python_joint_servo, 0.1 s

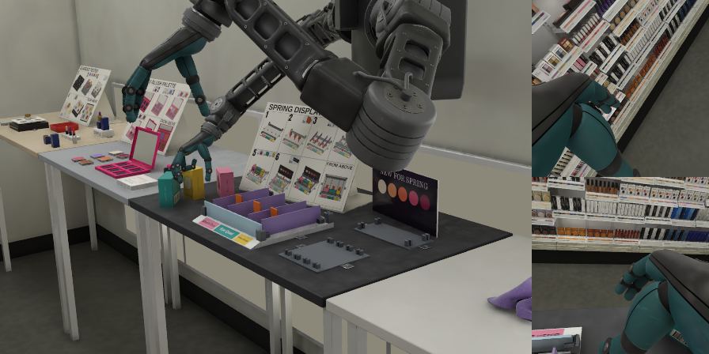R joints 22 83 -61 79 157 -30 -57, 446 -519 110, -1 43 -90, 99 10 3, 62, tips 15 8 125, 24 85 125, 7 85 126, -10 40 66. L joints 32 61 -11 132 58 -98 42, 460 301 433, 0 0 -100, -100 0 0, 96, tips 15 12 123, 21 -106 124, 4 -106 125, -12 -107 122. Torso joints 532. Base. Camera 398 1477 617, -8 -97 -25, -100 9 -4
right.servo_j([0.392, 1.448, -1.072, 1.381, 2.740, -0.530, -1.002])
right.gripper.move(0.062)
right.move_thumb(0.015, 0.008, 0.125)
right.move_index(0.024, 0.085, 0.125)
right.move_middle(0.007, 0.085, 0.126)
right.move_ring(-0.010, 0.040, 0.066)
left.servo_j([0.566, 1.070, -0.200, 2.308, 1.014, -1.706, 0.730])
left.gripper.move(0.096)
left.move_thumb(0.015, 0.012, 0.123)
left.move_index(0.021, -0.106, 0.124)
left.move_middle(0.004, -0.106, 0.125)
left.move_ring(-0.012, -0.107, 0.122)
torso.move(0.532)
base.move(0.000, 0.000, 0.000)

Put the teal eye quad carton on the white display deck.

right.servo_j([0.461, 1.388, -1.058, 1.203, 2.653, -0.578, -0.862])
right.move_index(0.024, 0.086, 0.126)
